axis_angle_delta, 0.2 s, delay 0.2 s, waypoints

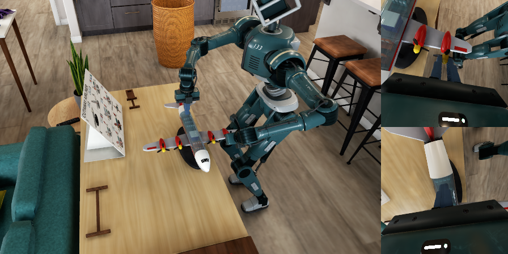R 486 122 150, 1 0 -100, -100 2 -1, 0. L 339 353 137, -2 -72 -70, -100 2 1, 13. Base. Camera 800 1313 1069, -21 -74 -64, -96 26 1

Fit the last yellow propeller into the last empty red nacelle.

right position: 0.0 0.0 -1.1; rotation: 0.08 0.56 0.82 0.8
left position: 0.2 -0.3 -2.5; rotation: 0.53 -0.80 -0.27 0.4; gripper: 0.7
base: 0.0 0.0 0.0
